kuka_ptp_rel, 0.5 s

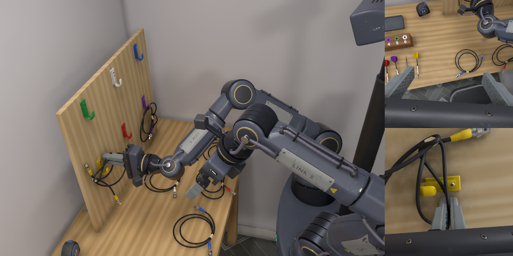R joints -20 61 14 75 -146 58 37, 738 32 228, 100 -5 -1, 1 0 100, 4. L joints -33 -17 -9 94 -22 78 0, 368 237 404, 50 -16 -85, -31 -95 0, 110. Torso joints 432. Camera 224 837 1013, 21 -77 -60, -97 -23 -5

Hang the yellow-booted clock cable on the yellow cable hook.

R: PTP_REL {A1 0.58, A2 2.11, A3 -0.69, A4 0.55, A5 -2.77, A6 1.51, A7 3.30}
R: GRIP(0.2)
